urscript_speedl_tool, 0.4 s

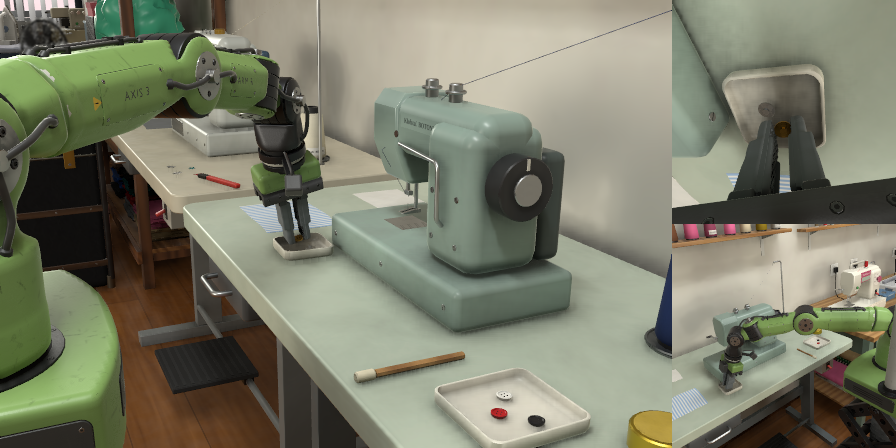R -64 357 1127, 11 96 27, -91 21 -35, 14. Camera 388, 0 29 96, 100 1 0

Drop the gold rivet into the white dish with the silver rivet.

speedl(in_tool([0.000, 0.001, 0.003, 0.00, 0.00, 0.00]), a=5)
rq_move(175)
